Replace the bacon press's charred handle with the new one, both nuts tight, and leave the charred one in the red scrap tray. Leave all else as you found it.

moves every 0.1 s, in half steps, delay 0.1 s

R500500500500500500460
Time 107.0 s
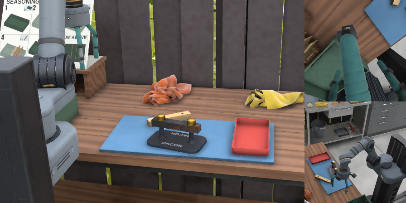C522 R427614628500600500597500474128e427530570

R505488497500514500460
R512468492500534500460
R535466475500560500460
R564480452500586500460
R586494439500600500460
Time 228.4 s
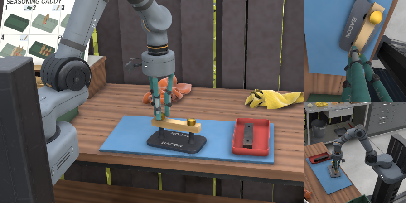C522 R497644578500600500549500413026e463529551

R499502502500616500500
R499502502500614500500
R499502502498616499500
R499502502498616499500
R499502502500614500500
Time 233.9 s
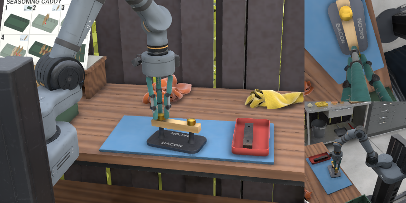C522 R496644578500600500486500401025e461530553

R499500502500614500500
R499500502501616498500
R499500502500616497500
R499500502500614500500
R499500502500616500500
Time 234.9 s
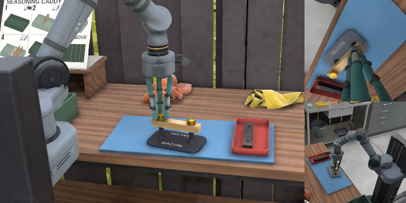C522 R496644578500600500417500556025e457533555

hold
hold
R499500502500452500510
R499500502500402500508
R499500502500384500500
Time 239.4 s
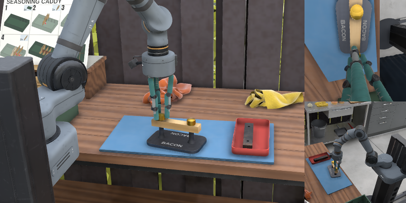C522 R496645578499600500508500400026e462530552

R500500500498614499500
R500500500500614497500
R500500500500616497500
R500500500498614499500
R500500500500614500500
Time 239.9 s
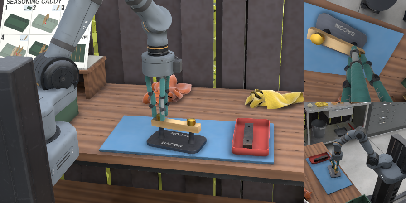C522 R496645578499600500415499447026e460532554

R500500500500614497500
R500500500498616499500
R500500500498616499500
R500500500498600499510
R500500500500518500508
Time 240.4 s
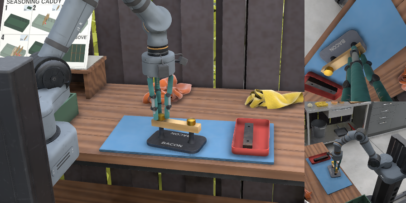C522 R496645578500600500412500547026e457533555

R500500500500432500500
R500500500500392500500
R500500500500382500500
R500500500500384500500
R500500500500384500500
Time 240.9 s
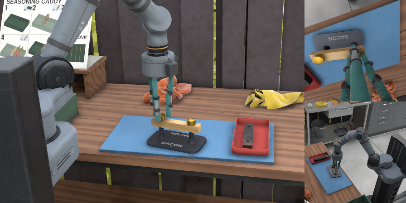C522 R496645578500600500408500461034e459532554

R500500500500386500500
R500500500499386502500
R500500500500384503500
R500500500502386501500
R501500498502384501500
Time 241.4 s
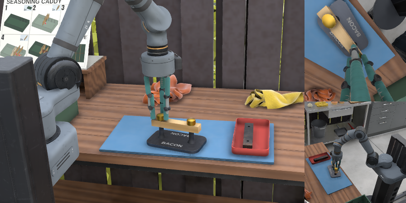C522 R496645578500600500492500400034e461530553

R500500500500384500500
R500500500500386500500
R500500500499386502500
R500500500500384503500
R500500500500384503500
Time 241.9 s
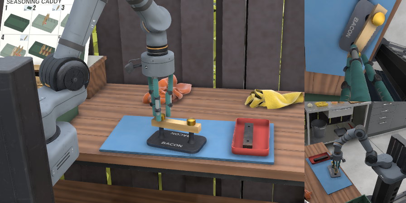C522 R496645578500600500585500447034e464529551

R500500500502384501500
R500500500500386500500
R500500500500386500500
R500500500500386500500
R500500500500386503500
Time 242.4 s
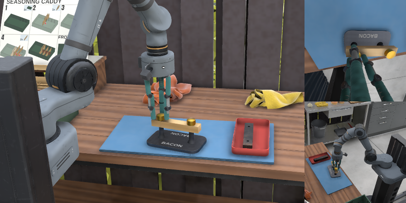C522 R496645578501600500586500550034e466529549

R500500500500384503500
R500500500500384500500
R500500500500386500500
R500500500500386500500
R501500498502392501489
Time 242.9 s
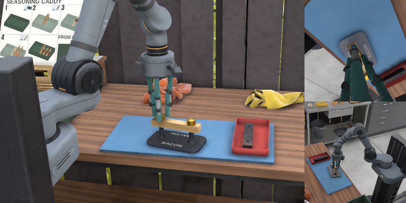C522 R496645578500600500495500600034e469529547

R501500498502434501500
R500500500500476500500
hold
hold
hold
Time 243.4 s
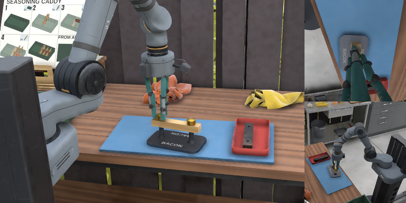C522 R496645578500600500466500594026e469529546

R500500500500502500495
hold
hold
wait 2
R500500500500548500500
R500500500500596500500
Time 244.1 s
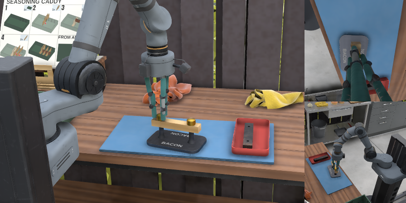C522 R496645578500600500470500596026e469529546

R500500500500614500500
R500500500500614500500
R500500500500614500500
R500500500500614500500
R500500500500616500500
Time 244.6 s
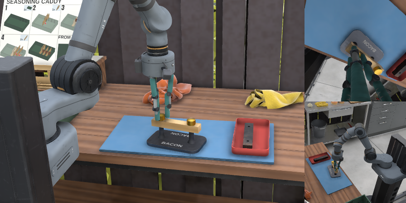C522 R496645578500600500569500572026e467529548

R500500500500616500500
R500500500500616500500
R500500500500614500500
R500500500500614500500
R500500500500614500500
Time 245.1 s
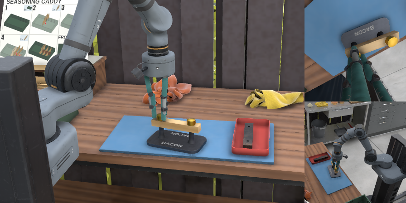C522 R496645578499600500596500472026e465529550

R500500500498616499500
R500500500498616499500
R500500500500616497500
R500500500500614497500
R500500500501616498500
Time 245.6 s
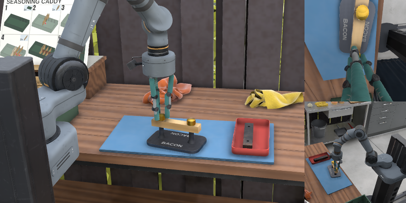C522 R496645578500600500518500402026e462530552

R500500500501614498500
R500500500498616499500
R500500500498616499500
R500500500498614499500
R500500500500614497500
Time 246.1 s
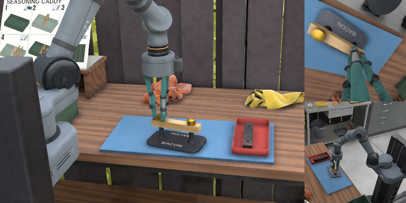C522 R496645578499600500421499438026e460531554

R500500500498616499500
R500500500498614499500
R500500500498614499500
R500500500498598499510
R500500500498520499508
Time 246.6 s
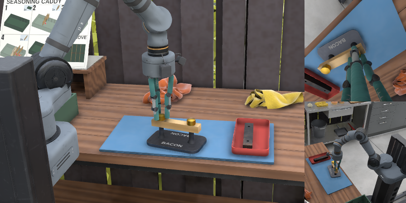C522 R496645578500600500408499540026e458533554

R500500500498434499500
R500502500500392500500
R500500500500386500500
R500500500500388500500
R500500500500386500500
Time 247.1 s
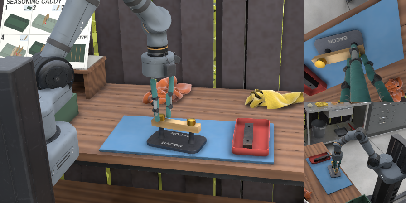C522 R496645578500600500404500473034e459532554

R500500500500386503500
R500500500500386503500
R500500500500386500500
R500500500500386500500
R500500500502386501500
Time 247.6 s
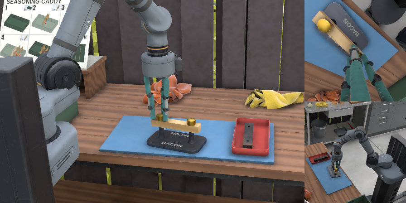C522 R496645578501600500479500402034e461530553

R501500498500388503500
R501500498499388502500
R500500500500386500500
R499500502502386501500
R500500500502386501500
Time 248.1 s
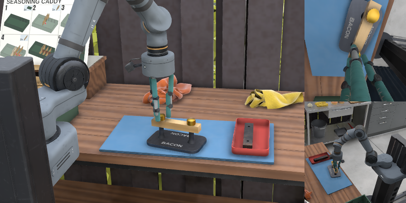C522 R496645578500600500576499435034e464529551

R501500498499388502500
R500500500499388502500
R500500500502386501500
R500500500502386501500
R500500500500386500500
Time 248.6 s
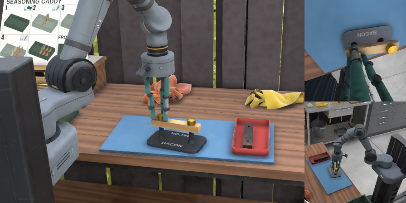C522 R496645578500600500593500536034e466529549

R500500500500388500500
R500500500499388502500
R500500500499402502488
R500500500502484501500
R500500500502572501500
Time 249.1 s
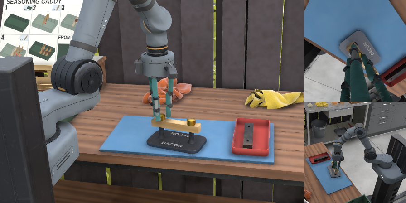C522 R496645578500600500526500596033e468529547

R500500500500610500500
R500500500498618499500
R500500500498618499500
R500500500500618500494
R500500500500616500500
